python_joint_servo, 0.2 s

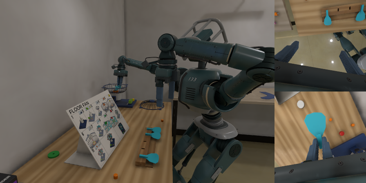R joints 127 76 -111 82 -74 95 140, 451 -480 246, 17 19 -97, 73 -68 -1, 11. L joints 150 56 -123 105 -56 101 -2, 380 291 330, 0 -1 -100, -71 -71 0, 110. Torso joints 298. Base. Camera 635 856 507, -24 -94 -23, -97 25 0
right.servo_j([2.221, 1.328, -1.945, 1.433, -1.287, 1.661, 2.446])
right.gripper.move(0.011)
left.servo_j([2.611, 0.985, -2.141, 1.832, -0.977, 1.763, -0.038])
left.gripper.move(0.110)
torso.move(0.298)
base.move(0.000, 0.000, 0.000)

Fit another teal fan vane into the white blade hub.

right.servo_j([2.228, 1.307, -1.926, 1.233, -1.345, 1.703, 2.449])
right.gripper.move(0.000)
left.servo_j([2.611, 0.985, -2.141, 1.831, -0.976, 1.764, -0.038])
